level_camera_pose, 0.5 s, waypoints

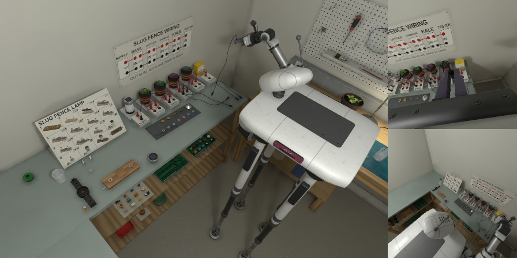R 351 858 1489, -60 55 58, 69 0 72, 10. Base. Camera 2166, 7 76 65, 100 -9 0
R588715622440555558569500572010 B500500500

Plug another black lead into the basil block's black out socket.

R588714622440554558569500572000
